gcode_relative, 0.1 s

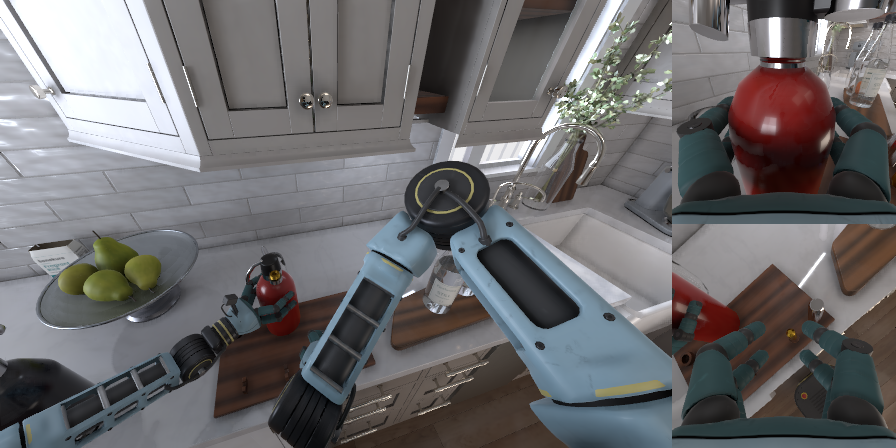R 359 -74 160, 60 -29 -74, -62 -76 -20, 37, tips 18 -27 131, 19 26 131, -19 26 131, -19 -27 131. L 545 31 163, 57 -82 0, -82 -57 0, 88, tips 19 50 132, 19 -55 132, -19 -58 131, -19 53 132. Base. Camera 138 -21 664, 78 -21 -60, -26 -97 0

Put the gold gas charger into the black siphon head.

T1 G91 G1 X2.2 Y-3.7 Z-12.2 A-2.5 B0.5 C7.1 S36.7
T2 G91 G1 X0.0 Y0.0 Z0.0 A0.0 B0.0 C0.0 S73.6
